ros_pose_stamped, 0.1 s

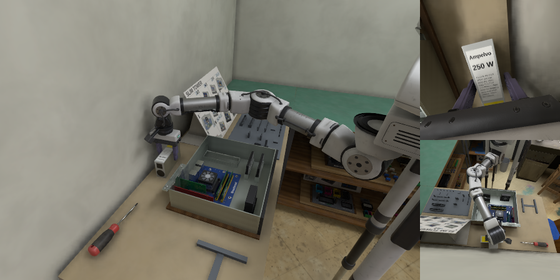R 854 249 49, 0 -1 -100, 90 44 0, 58. Base. Camera 228 666 623, 56 -61 -56, -73 -68 0
pose: {position: {x: 0.8536, y: 0.2486, z: 0.0490}, orientation: {x: 0.531, y: 0.847, z: -0.002, w: 0.003}}
gripper: {position: 0.0576}
base: {forward: 0.0000, left: 0.0000, turn_left: 0.000}

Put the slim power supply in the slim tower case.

pose: {position: {x: 0.8534, y: 0.2490, z: 0.0493}, orientation: {x: 0.531, y: 0.847, z: -0.002, w: 0.003}}
gripper: {position: 0.0176}
base: {forward: 0.0000, left: -0.0001, turn_left: 0.000}
